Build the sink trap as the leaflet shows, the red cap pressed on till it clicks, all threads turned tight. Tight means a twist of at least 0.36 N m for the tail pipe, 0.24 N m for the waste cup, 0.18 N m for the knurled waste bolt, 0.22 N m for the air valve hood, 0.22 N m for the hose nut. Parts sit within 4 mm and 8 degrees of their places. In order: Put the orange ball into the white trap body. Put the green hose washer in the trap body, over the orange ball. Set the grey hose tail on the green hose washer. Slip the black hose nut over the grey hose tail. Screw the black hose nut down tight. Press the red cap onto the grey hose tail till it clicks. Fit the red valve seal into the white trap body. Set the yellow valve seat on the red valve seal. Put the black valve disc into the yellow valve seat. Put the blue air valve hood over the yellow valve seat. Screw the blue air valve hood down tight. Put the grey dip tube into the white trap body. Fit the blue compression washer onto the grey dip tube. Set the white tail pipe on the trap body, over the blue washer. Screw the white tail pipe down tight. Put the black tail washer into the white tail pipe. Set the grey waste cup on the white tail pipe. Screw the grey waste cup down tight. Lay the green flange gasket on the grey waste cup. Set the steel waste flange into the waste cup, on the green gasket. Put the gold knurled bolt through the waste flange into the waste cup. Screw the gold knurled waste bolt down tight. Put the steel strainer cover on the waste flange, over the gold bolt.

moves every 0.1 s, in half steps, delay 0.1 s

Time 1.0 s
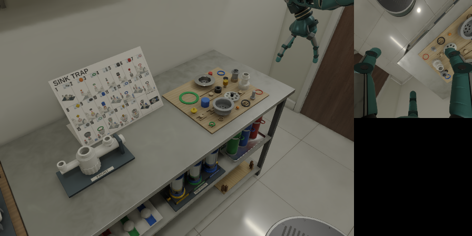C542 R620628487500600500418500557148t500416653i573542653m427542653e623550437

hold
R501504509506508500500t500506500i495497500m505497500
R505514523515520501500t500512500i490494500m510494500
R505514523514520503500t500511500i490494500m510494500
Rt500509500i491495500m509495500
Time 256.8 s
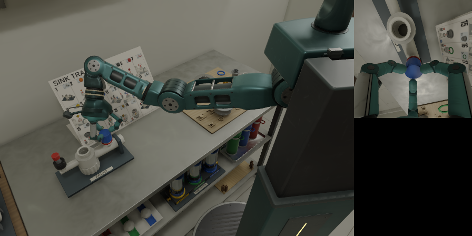C542 R430659405500600500514500599034t500476637i522512636m478513636e494619406

R499520502500562500500m501499501
R499518502501596498500i501500501m499500501
R500518500501614498500t500502498i497498499m502499500
R500518500498622499500t500503498i496498499m503498500
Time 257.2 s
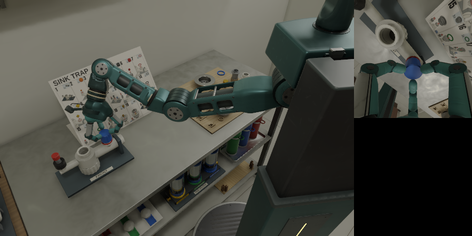C542 R430660405500600501557499582034t500475637i522513636m478513635e497627405

R501516498497624501500
R501512498499608502500
R501500498500564500500t500504498
R501492498500510500500
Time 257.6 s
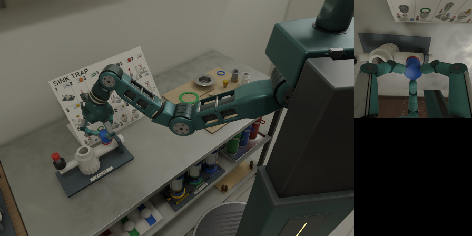C542 R430660405500600500599500517034t500475637i522513635m478512634e501638399

R501492498499446502500
R500494500499402502500t500499500i500500501m499501501
R499498502499384502500
R499498502499392502500
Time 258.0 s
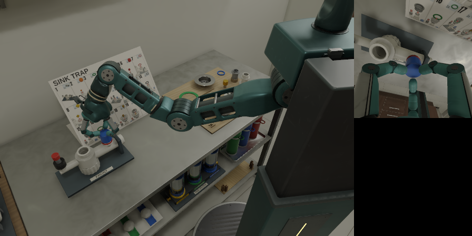C542 R430659405501600500581499558030t500477635i520511636m480511635e500635402

R498500499499436502500
hold
R500500500500498500500
hold
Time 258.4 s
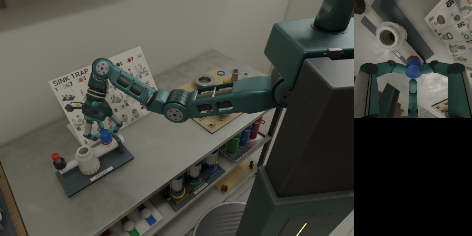C542 R430659405500600500552500585032t500475636i521512636m479512636e498628405

hold
hold
R500510500500456500500
R501520503500420500500
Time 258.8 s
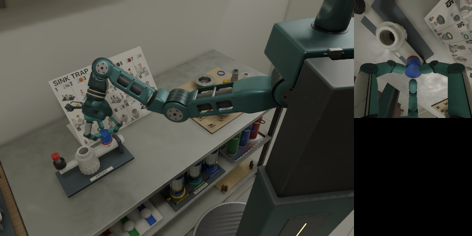C542 R430659405500600500550500587032t500475636i521512636m479512636e497628405

R499516502498468499500m500500501
R499516502498548499500
R500516500501598498500i502501502
R500516500501616498500t500501501i502501503m499501503
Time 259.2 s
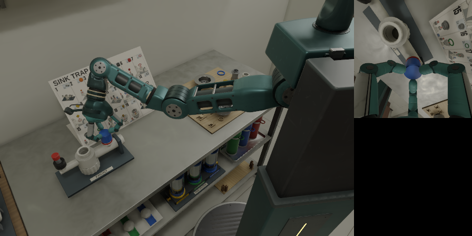C542 R430660405499600500547500588031t500475636i520511635m479512635e496625406

R500516500498622499500
R500516500498624499500m499501504
R501508498500592500500i503502503
R501496498500544500500
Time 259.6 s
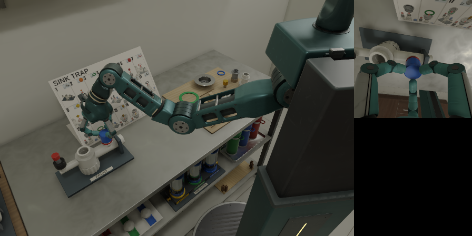C542 R430659405500600500597500523031t500475637i520511635m480512635e501637400

R500492500500482500500i503502503m497501503
R500494500500424500500
R502496501500392500500i500500499m499500499
R501498503500382500500t500500499i499499498m501500498
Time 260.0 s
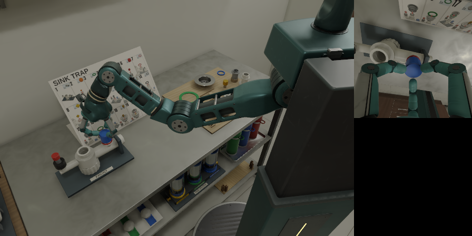C542 R430659405501600500588499548034t500476637i523513638m478513638e501636401

R497498501499384502500
R497498501497388501500
R498504499497412501500
R500516500500452500500
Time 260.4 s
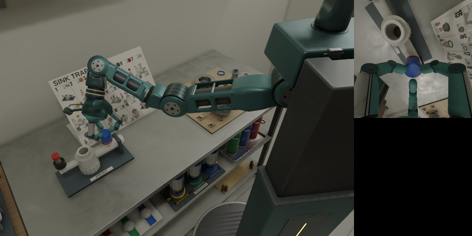C542 R430658405500600500524500597033t500476636i522513636m479512637e496623406

R500522500500506500500
R500516500500558500500
R500516500500594500500t500500501i499500500
R500516500501612498500m499500502
